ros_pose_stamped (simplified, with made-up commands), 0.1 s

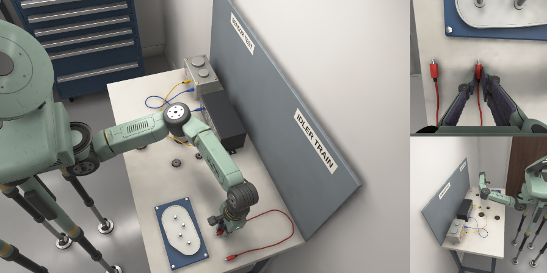R 632 -364 21, -14 -1 -99, -4 100 0, 13. Base. Camera 413 -673 1073, 22 54 -81, 94 -33 4
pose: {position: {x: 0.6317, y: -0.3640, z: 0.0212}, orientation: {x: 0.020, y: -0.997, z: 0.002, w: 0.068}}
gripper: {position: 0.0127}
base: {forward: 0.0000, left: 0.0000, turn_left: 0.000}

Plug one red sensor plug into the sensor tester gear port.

pose: {position: {x: 0.6319, y: -0.3626, z: 0.0312}, orientation: {x: 0.020, y: -0.997, z: 0.002, w: 0.069}}
gripper: {position: 0.0000}
base: {forward: -0.0002, left: 0.0003, turn_left: 0.000}
